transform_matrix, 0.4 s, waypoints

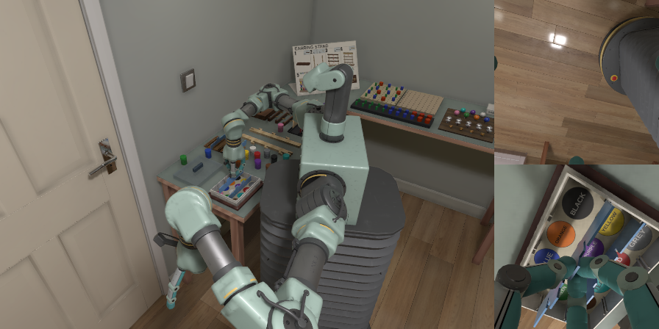R 368 -256 66, 1 1 -100, -90 43 -1, 0, tips 0 -9 146, 6 4 146, -6 4 145. L 306 403 266, 0 0 -100, 35 -94 0, 142, tips 0 82 147, 71 -41 147, -71 -41 147. Base. Camera 107 863 966, 15 -79 -60, -99 -17 -2
right matrix: -0.435 -0.900 0.012 0.368 -0.900 0.435 0.008 -0.256 -0.012 -0.008 -1.000 0.066; gripper: 0.000; thumb: 0.000 -0.009 0.146; index: 0.006 0.004 0.146; middle: -0.006 0.004 0.145
left matrix: 0.938 0.345 -0.002 0.306 0.345 -0.938 -0.005 0.403 -0.003 0.004 -1.000 0.266; gripper: 0.142; thumb: 0.000 0.082 0.147; index: 0.071 -0.041 0.147; middle: -0.071 -0.041 0.147
base: 0.000 0.000 0.000

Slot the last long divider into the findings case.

right matrix: -0.435 -0.900 0.008 0.368 -0.900 0.436 0.006 -0.257 -0.009 -0.005 -1.000 0.059; gripper: 0.001; thumb: 0.000 0.007 0.136; index: -0.006 -0.008 0.136; middle: 0.006 -0.007 0.136
left matrix: 0.939 0.345 -0.003 0.306 0.345 -0.939 -0.003 0.403 -0.004 0.002 -1.000 0.265
